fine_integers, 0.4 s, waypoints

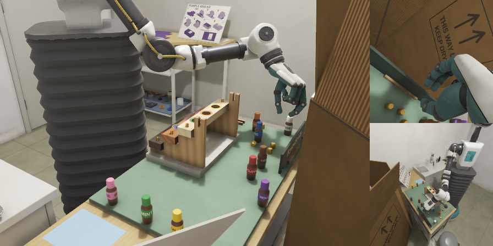R 526 -393 145, -18 -18 -97, 70 -71 1, 20, tips 15 29 124, 24 64 125, 6 64 125, -10 40 66, -22 39 60. Base. Camera 50 -1150 513, 20 88 -43, 97 -22 0
52607,-39325,14467,27899,11458,-3611,1998,1504,2917,12417,2360,6408,12513,607,6422,12495,-983,4034,6627,-2152,3939,5976,0,0,0

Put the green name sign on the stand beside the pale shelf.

53146,-39674,14070,27930,11476,-3654,2009,1490,2884,12456,2358,6435,12489,607,6448,12479,-988,3961,6626,-2115,3969,5946,43,-37,1
